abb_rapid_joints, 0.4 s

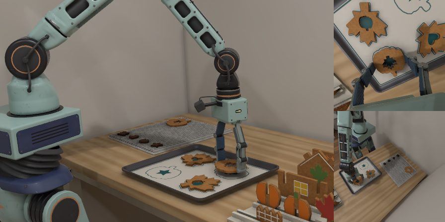R joints 43 48 -11 96 14 37 -35, 355 -407 876, 0 1 -100, 46 89 0, 94. Torso joints 428. Base. Camera -763 -1098 1335, 76 61 -23, 62 -79 -7
MoveAbsJ [43.0,48.5,-11.4,96.2,14.2,37.2,-34.9], vmax, fine, tool0;
g_MoveTo 93.7;
Set_torso [428.2];
Set_base [0.0,0.0,0.0];

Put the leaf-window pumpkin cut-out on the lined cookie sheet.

MoveAbsJ [43.5,48.5,-11.2,96.3,14.6,36.6,-35.0], vmax, fine, tool0;
g_MoveTo 93.4;
Set_base [-0.1,0.0,0.0];
